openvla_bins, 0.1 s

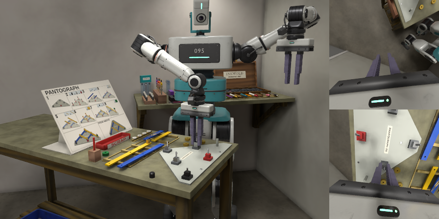R 135 138 1214, 1 97 22, -86 -10 50, 16. L 514 -115 1156, 2 98 22, -65 -15 75, 27. Base. Camera 435, -2 -98 -22

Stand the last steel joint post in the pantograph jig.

128 130 128 128 128 128 0 128 128 128 128 128 128 54 128 128 128
